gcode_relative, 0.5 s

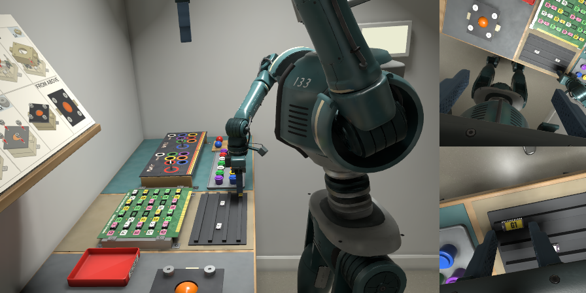R 223 -337 910, 1 1 -100, 12 99 1, 43. L 353 0 1438, 0 0 -100, 0 -100 0, 110. Base. Camera 339 830 1482, -5 -94 -34, -100 7 -7

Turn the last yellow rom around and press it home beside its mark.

T1 G91 G1 X-2.3 Y0.1 Z-7.1 A0.0 B0.0 C-1.1 S42.6
